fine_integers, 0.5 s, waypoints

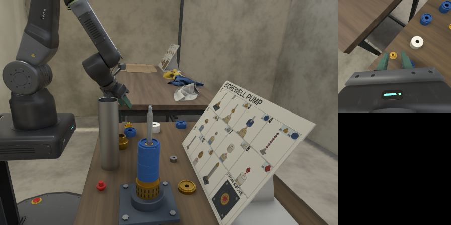R 393 74 839, 46 44 -77, 70 -72 0, 36. Base. Camera 406 -839 1129, 18 92 -33, 98 -17 6
39277,7356,83866,-25381,-10275,-9143,3573,0,0,0

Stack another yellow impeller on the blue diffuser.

40408,10019,79324,-25365,-10167,-9240,3573,-16,31,0
